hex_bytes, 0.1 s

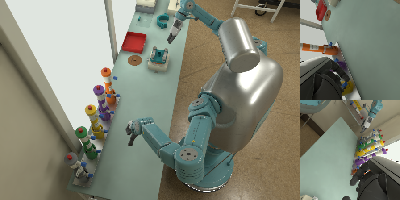R 153 992 1087, -21 97 10, -45 0 -89, 15, tips 17 26 106, 17 68 108, 6 44 74. L -76 1078 488, -38 86 -33, 16 -29 -94, 41, tips 15 -9 117, 15 -85 118, 6 -43 74. Base. Camera 1254, 2 83 55, 100 -3 0

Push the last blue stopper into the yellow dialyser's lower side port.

800800800800800800D8B80080080080080080080080080075373A6F47B98D367D8E4800800800800800800800800800800800800
